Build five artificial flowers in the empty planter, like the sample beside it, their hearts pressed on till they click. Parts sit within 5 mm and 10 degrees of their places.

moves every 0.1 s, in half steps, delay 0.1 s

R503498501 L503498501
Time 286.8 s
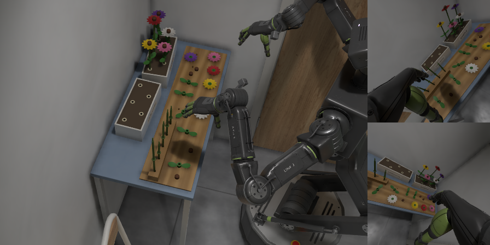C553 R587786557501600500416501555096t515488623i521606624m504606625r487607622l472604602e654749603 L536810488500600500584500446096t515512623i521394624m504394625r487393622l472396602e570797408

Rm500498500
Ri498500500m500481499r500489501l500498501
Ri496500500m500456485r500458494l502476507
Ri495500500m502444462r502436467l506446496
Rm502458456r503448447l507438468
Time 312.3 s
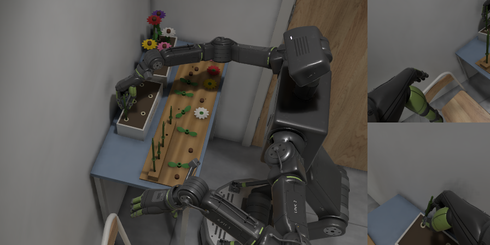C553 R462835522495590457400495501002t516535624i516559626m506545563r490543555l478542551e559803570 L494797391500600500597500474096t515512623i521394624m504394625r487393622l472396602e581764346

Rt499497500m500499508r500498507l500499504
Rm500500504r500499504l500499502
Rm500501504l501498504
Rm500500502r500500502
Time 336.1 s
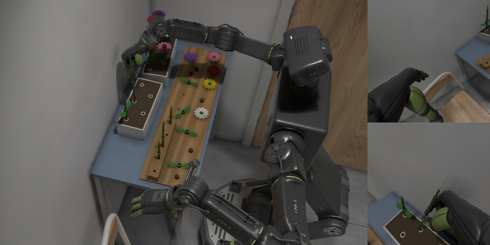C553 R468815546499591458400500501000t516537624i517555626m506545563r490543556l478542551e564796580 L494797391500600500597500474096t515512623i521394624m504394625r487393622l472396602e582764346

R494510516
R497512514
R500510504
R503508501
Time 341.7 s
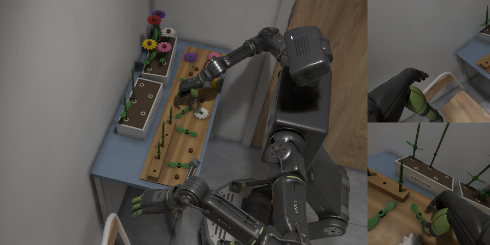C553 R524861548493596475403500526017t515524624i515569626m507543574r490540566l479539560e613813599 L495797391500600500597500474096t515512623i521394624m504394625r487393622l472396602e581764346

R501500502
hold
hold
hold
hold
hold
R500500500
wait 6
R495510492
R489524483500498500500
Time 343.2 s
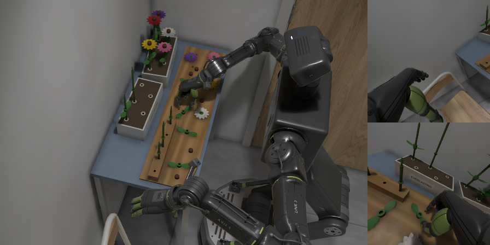C553 R524861548493596475403500526017t515524624i515569626m507543574r490540566l479539560e613814599 L495797391500600500597500474096t515512623i521394624m504394625r487393622l472396602e581764346

R489530483
R494528490t500505500i500494500
R498520494
R501512497t500505500i500494500
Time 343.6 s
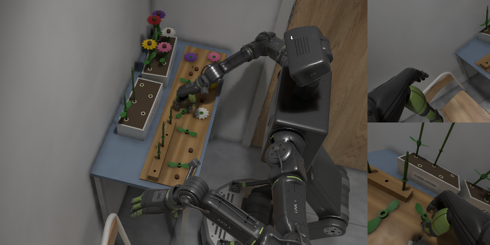C553 R522867545494596475403500525016t515525624i515568626m507543574r490540566l479539560e611817597 L494797391500600500597500474096t515512623i521394624m504394625r487393622l472396602e581764346

Rt500504500i501493500
Rt500504500i501494500
Rt500504500i501493500
Rt500502500i500496499
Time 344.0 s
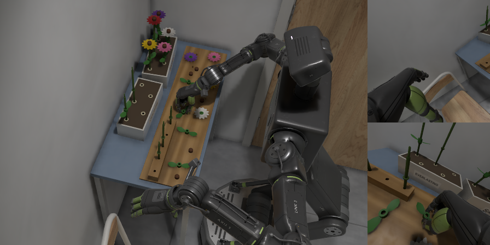C553 R522869545493596475403500525007t515530625i516560626m507543574r490540566l479539560e611818596 L495797391500600500597500474096t515512623i521394624m504394625r487393622l472396602e581764346

Rt500506498i501493497m500500498r500500498l500500498
Rt501508498i501492497m500500497r500500497
R501496502t500510497i501491497m500500497l500500497
R500480500t501510498m500500497r500500497
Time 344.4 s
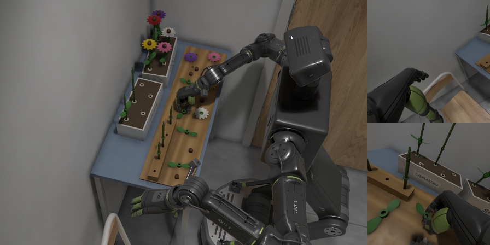C553 R522869544493596475403500525005t515530625i516558626m507543572r490540564l479539558e611818596 L494797391500600500597500474096t515512623i521394624m504394625r487393622l472396602e581764346

R497458502t501509498m500500497r500500497l501500498
R483436504500496500500m500500497l501501498
R468420506502492499500m500500497r500500497l501501498e463468509
R455410507500490500500e452464507
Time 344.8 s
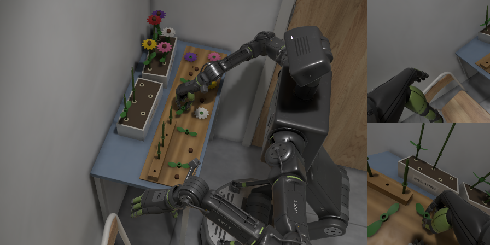C553 R520861545494597475403500524005t515531625i516558626m507544569r490540561l479540556e609816597 L495797391500600500597500474096t515512623i521394624m504394625r487393622l472396602e581764346

R448410507500486500500m500500497r500501498l500500498
R445412507500484500500
R445412507500484500500
R443412508500486500500m500501499r499501499l500501499
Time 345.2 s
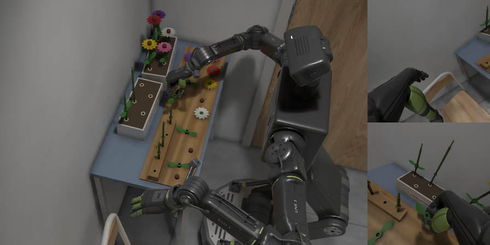C553 R510842546496597475401500514005t515531625i516558626m507544565r491541559l479540553e598809598 L494797391500600500597500474096t515512623i521394624m504394625r487393622l472396602e581764346

R442414509500486500500
R442414509500484500500
R442414509500484500500
R439416508500486500500
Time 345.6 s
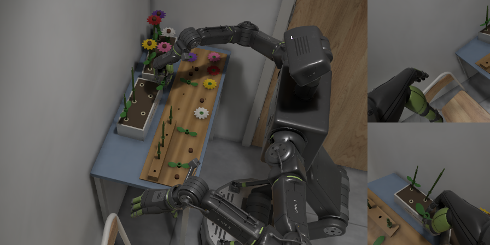C553 R497824547500597474400500503005t515531625i516558626m507545564r490542558l478541553e585802595 L494797391500600500597500474096t515512623i521394624m504394625r487393622l472396602e581764346

R439418508500486500500
R440420507498486501500
R443424508499486503500
R450434508501488502500
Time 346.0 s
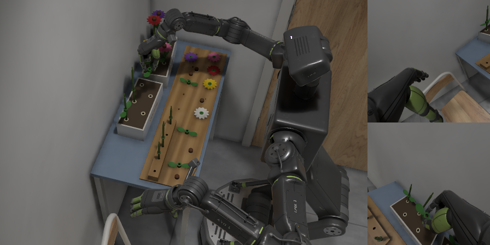C553 R483806549503596474400501492005t515531625i516558626m507545564r490542558l478541553e570792588 L494797391500600500597500474096t515512623i521394624m504394625r487393622l472396602e581764346

R459446507501492502500
R469460508500494500500
R477468505500494500500
R484478505
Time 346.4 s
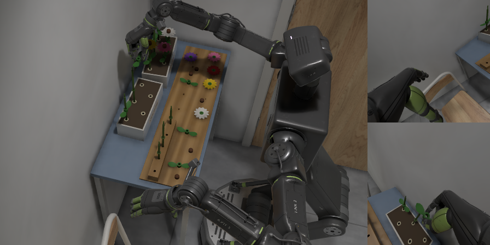C553 R474795550504596474401500484005t515531625i516558626m507545564r490542558l478541553e561783580 L494797390500600500597500474096t515512623i521394624m504394625r487393622l472396602e582764346

R489486502501498502500
R492490503
hold
R502496503500500500500
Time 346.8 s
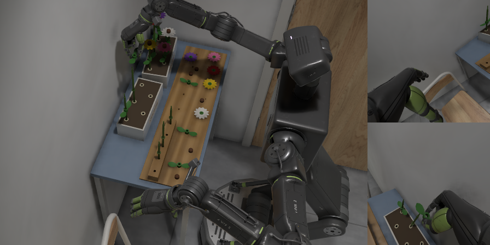C553 R470791550504597475402500482005t515531625i516558626m507545564r490542558l478541553e558779577 L494797391500600500597500474096t515512623i521394624m504394625r487393622l472396602e582764346

R502498503
hold
R503498501
hold
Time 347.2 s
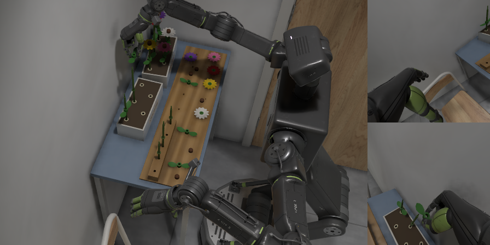C553 R470791551505597475402500482005t515531625i516558626m507545564r490542558l478541553e558779576 L494797391500600500597500474096t515512623i521394624m504394625r487393622l472396602e582764346

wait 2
Rt502509498i501492498r500501499
hold
R504498502
hold
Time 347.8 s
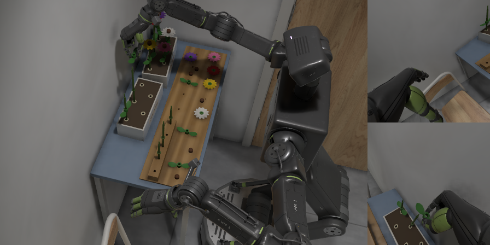C553 R470791551505597475402500482005t515531625i516559626m507545564r490542557l478541552e558779576 L494797391500600500597500474096t515512623i521394624m504394625r487393622l472396602e582764346

hold
hold
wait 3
R501508494498500501500
R498518485498500504500
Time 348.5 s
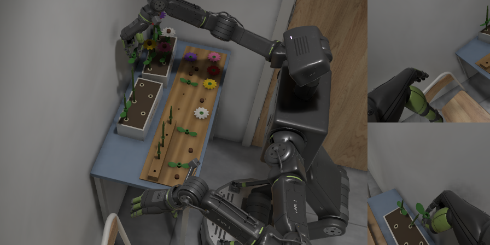C553 R470791551504597475402500482005t516532625i516559626m507545564r490542557l478541552e558779577 L494797391500600500597500474096t515512623i521394624m504394625r487393622l472396602e582764346

R497526481498500504500
R495526482498500504500
R499524487
R500522493498500501500
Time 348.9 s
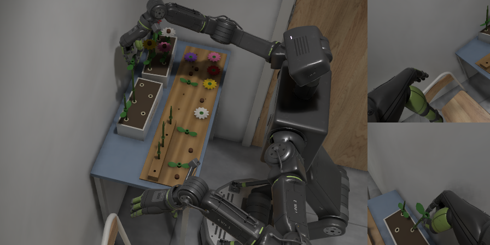C553 R469797546502596473402497482005t516532625i516559626m507545564r490542557l478541552e558783576 L494797391500600500597500474096t515512623i521394624m504394625r487393622l472396602e582764346

R502522499498500501500
R503520501e505512504
R503518501e506506506
R503518501
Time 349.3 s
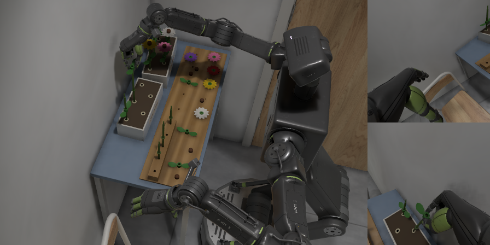C553 R469802546502596473402497482005t516532625i516559626m507545564r490542557l478541552e559786577 L494797391500600500597500474096t515512623i521394624m504394625r487393622l472396602e582764346

R503514501
R504510502
R502504503
hold
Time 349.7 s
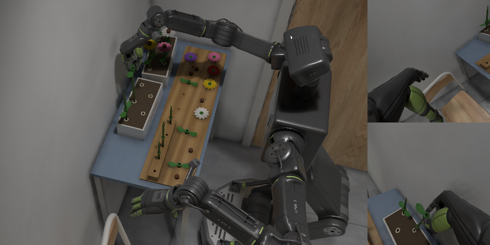C553 R469804546502596472402497482005t516532625i516559626m507545564r490542557l478541552e560788578 L494797391500600500597500474096t515512623i521394624m504394625r487393622l472396602e582764346

hold
hold
R503496501
R503490501
R503490501
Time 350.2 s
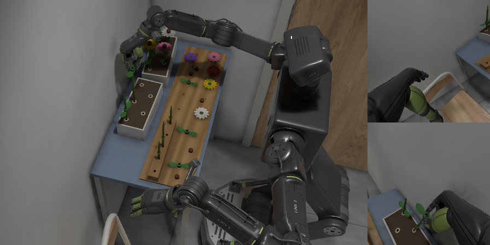C553 R468804546502596472402497482005t516532625i516559626m507545564r490542557l478541552e560788577 L494797391500600500597500474096t515512623i521394624m504394625r487393622l472396602e581764346

R502492503
R502500503
R502504503
R501508502
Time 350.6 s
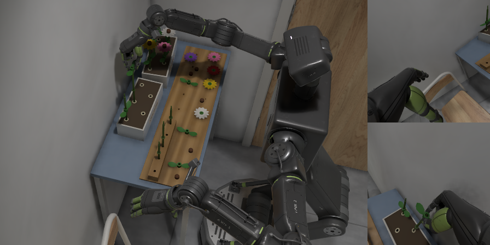C553 R468804546502596472402497482005t516532625i516559626m507545564r490542557l478541552e559787577 L494797391500600500597500474096t515512623i521394624m504394625r487393622l472396602e582764346

R503508501
hold
R504504502t500508498i502490497
hold
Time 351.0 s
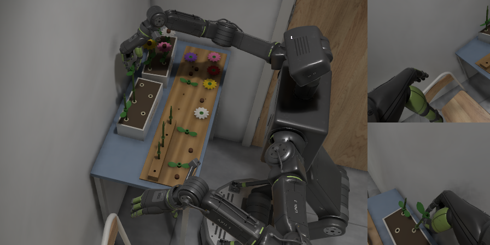C553 R468804546502596472402496482005t516532625i516559626m507545564r490542557l478541552e560788577 L494797390500600500597500474096t515512623i521394624m504394625r487393622l472396602e582764346

hold
R502496503
R504490502
R503490501
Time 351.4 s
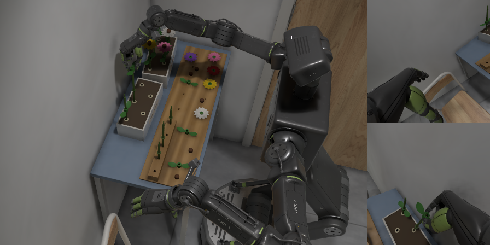C553 R468804546502596472402497482005t515532625i516559626m507545564r490542557l478541552e559787577 L494797391500600500597500474096t515512623i521394624m504394625r487393622l472396602e581764346

R503492498
R504498500
R504504500
R503508501
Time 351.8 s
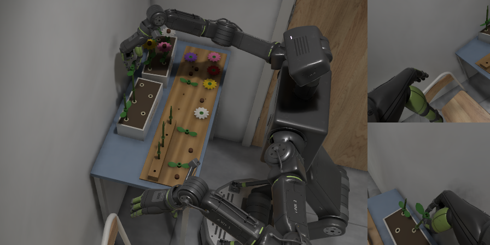C553 R468804546502596473402497482005t515532625i516559626m507545564r490542557l478541552e559787577 L494797390500600500597500474096t515512623i521394624m504394625r487393622l472396602e582764346

R501508502
hold
hold
R503490501
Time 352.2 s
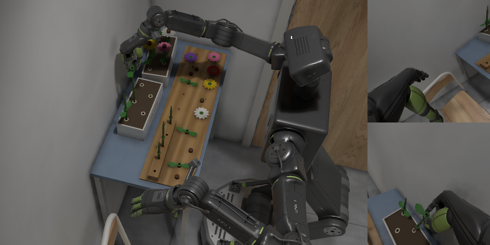C553 R468804546502596472402496482005t515532625i516558626m507545564r490542557l478541552e560788577 L494797390500600500597500474096t515512623i521394624m504394625r487393622l472396602e582764346

R504478502
R504466502
R504462502
R506462506502500499500
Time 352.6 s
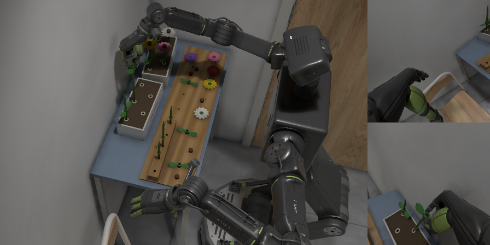C553 R468800546502596472402497482005t515531625i516558626m507545564r490542557l478541552e559786577 L494797391500600500597500474096t515512623i521394624m504394625r487393622l472396602e581764346

R509464513
R509466518502500496500
R510470520
R509478513501500497500
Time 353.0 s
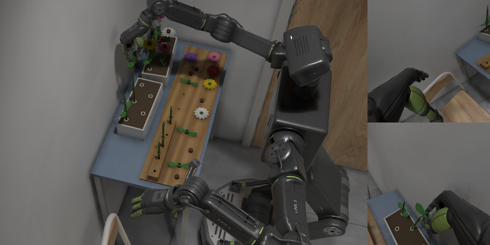C553 R470793548504596474402499482005t515531625i516558626m507545564r490542557l478541552e558781577 L494797391500600500597500474096t515512623i521394624m504394625r487393622l472396602e582764346

R505488508502500499500
R502494503
hold
hold
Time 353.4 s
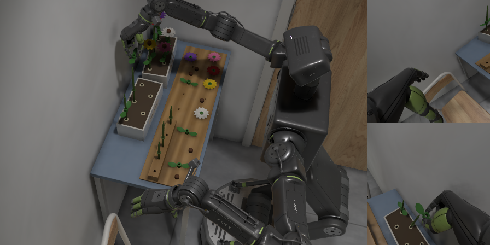C553 R470791550505597475402500482005t515531625i516558626m507545564r490542557l478541552e558779576 L494797391500600500597500474096t515512623i521394624m504394625r487393622l472396602e582764346

hold
hold
R501510494
R500520488499500503500
R498528485499500506500
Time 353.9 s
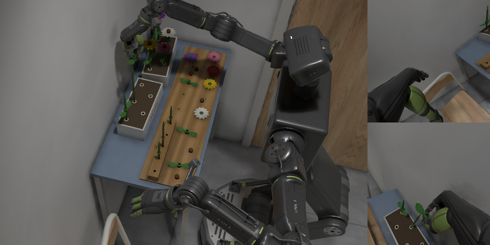C553 R470792549504597475402500482005t515531625i516558626m507545564r490542557l478541552e558779576 L494797391500600500597500474096t515512623i521394624m504394625r487393622l472396602e582764346

R496528486499500506500
R498526489
R501522494499500503500t502509497i501491497
R502520499
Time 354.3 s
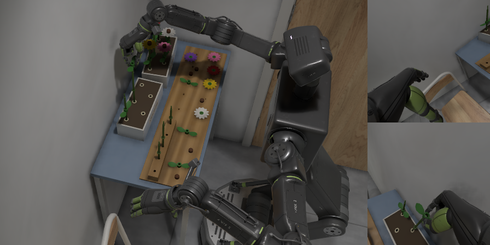C553 R469799546501597474402497482005t515531625i516558626m507545564r490542557l478541552e559785577 L494797391500600500597500474096t515512623i521394624m504394625r487393622l472396602e582764346

R503520501
R503520501
R503520501
R501514502
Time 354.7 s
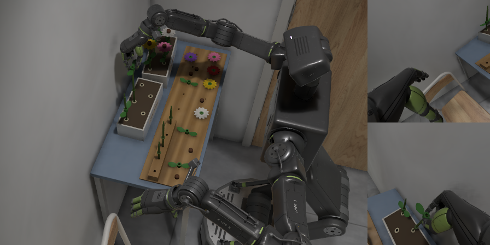C553 R469803546501597474402496482005t516531624i516558626m507545564r490542557l478541552e559787577 L494797391500600500597500474096t515512623i521394624m504394625r487393622l472396602e582764346

R501508502
hold
hold
hold
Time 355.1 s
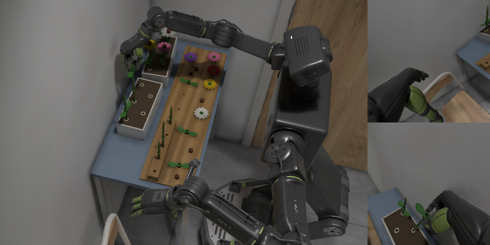C553 R468804546501597474402496482005t516531624i516558626m507545564r490542557l478541552e560789577 L494797390500600500597500474096t515512623i521394624m504394625r487393622l472396602e582764346

R504496502
R504490502
R502490503
hold
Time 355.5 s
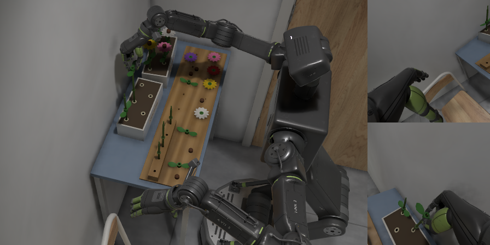C553 R468804546501597474402496482005t516531624i516558626m507545564r490542557l478541552e560788577 L494797391500600500597500474096t515512623i521394624m504394625r487393622l472396602e581764346

R502498503
R504504502
R503508501
R501508502
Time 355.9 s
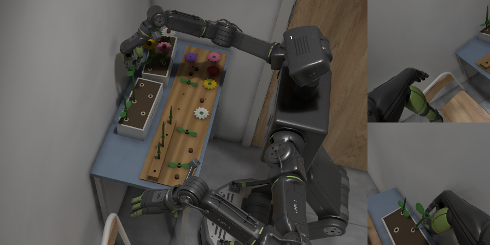C553 R468804546501597474402496482005t516531624i516558626m507545564r490542557l478541552e560788577 L494797391500600500597500474096t515512623i521394624m504394625r487393622l472396602e582764346

hold
hold
hold
hold
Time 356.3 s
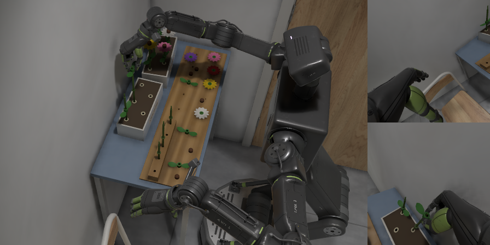C553 R468805546501597474402496482005t516531624i516558626m507545564r490542557l478541552e560789577 L494797391500600500597500474096t515512623i521394624m504394625r487393622l472396602e582764346

R504514500e503502505
R503532501
R503546501
R503552501
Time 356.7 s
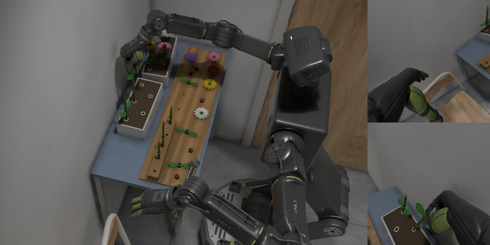C553 R468810546501597474402496482005t516531624i516558626m507545564r490542557l478541552e560790578 L494797390500600500597500474096t515512623i521394624m504394625r487393622l472396602e581764346

R503554501
R503554501
R503554501
R502552499
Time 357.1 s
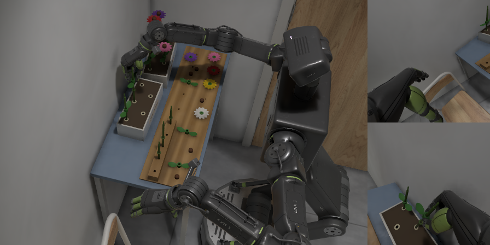C553 R468824546501597474402496482005t516531624i516558626m507545564r490542557l478541552e563798578 L494797391500600500597500474096t515512623i521394624m504394625r487393622l472396602e581764346

R502544499t500508498
R503534501
R503522501
R501510502t501506498i501493498
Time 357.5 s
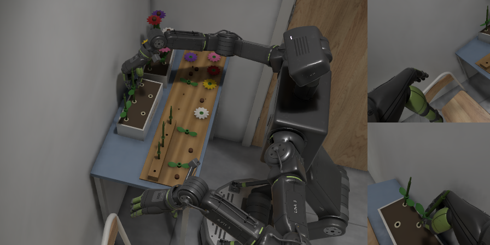C553 R468832545501597474402496482005t515531624i516558626m507545564r490542557l478541552e564802577 L494797391500600500597500474096t515512623i521394624m504394625r487393622l472396602e581764346

R501502502t500502500i500498500
Rt500499500i500501500
Rt501497500i500503500
Rt501495500i500505500
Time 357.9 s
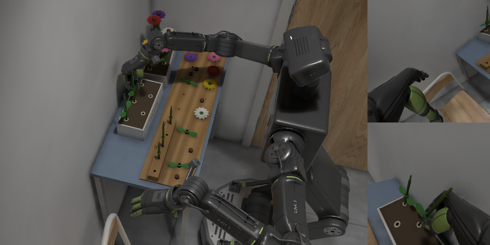C553 R468832545501597474402496482008t515529624i516560626m507545564r490542557l478541552e564802577 L494797391500600500597500474096t515512623i521394624m504394625r487393622l472396602e581764346

Rt500492500i499511499m500500502r500499504l500498502
R503498501t499496500i499508499m500497504l500499504
Rt499499500m500497505
Rm499500507r500500502l500500503
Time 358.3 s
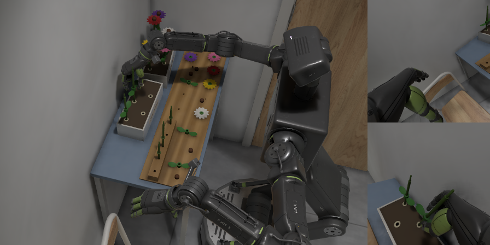C553 R468832545501597474402496482017t515524624i515569625m507543567r490541561l478540555e564802577 L494797391500600500597500474096t515512623i521394624m504394625r487393622l472396602e581764346

Ri500499500r500500502
Rt500501500i500499500r500500502l500500502
Rm500500502r500500502
Rr500500502
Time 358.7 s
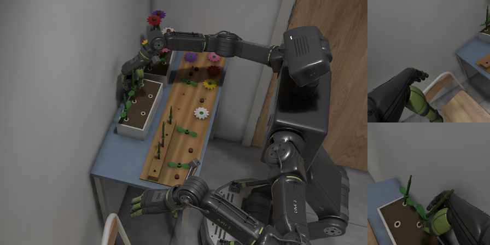C553 R468832545501597474402496482016t515525624i515569625m506543573r490541563l478540558e564802577 L494797391500600500597500474096t515512623i521394624m504394625r487393622l472396602e581764346

R504494502m500500501l501500501
R503480508
R503462512t500504500i500496500r500499502l501499501
R506448517t500510498i501491498m500500499r500499500l500499500
R514440522t500503500i500497500m500501500r500499501l500499501
